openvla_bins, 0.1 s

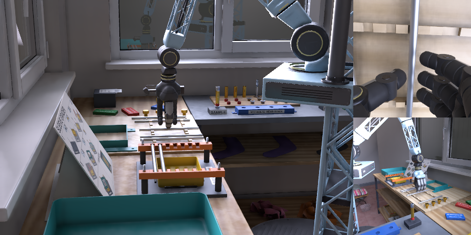R -36 16 1991, -1 94 35, -11 -35 93, 15, tips 0 -20 176, 30 19 178, 0 18 178, -30 18 178. Base. Camera 627, 0 -96 -28

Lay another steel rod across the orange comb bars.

129 134 130 126 128 129 26 128 128 128 128 128 128 128 128 128 128 128 128 128 128 128
